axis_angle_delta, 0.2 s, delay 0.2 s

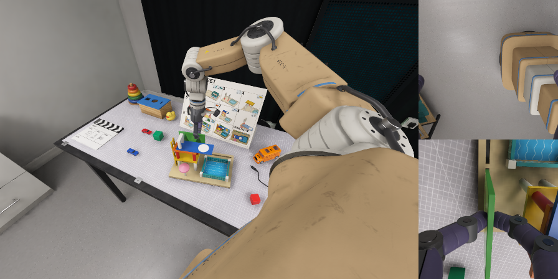R 441 -426 890, 0 4 -100, -48 88 4, 0, tips 0 -6 144, 0 9 145. L 404 356 1135, 0 0 -100, 0 -100 0, 126, tips 0 75 146, 0 -74 147. Base. Head -50 45. Camera 74 -63 1375, 45 -54 -71, -77 -64 0

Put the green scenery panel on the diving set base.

right position: 0.0 0.1 -0.2; rotation: 1.00 0.04 0.06 0.4; thumb: 0.0 2.8 -1.9; index: 0.0 -4.3 -3.4
left position: 0.0 0.0 0.0; rotation: 0.03 -1.00 -0.05 0.1
head: 0.2 0.0
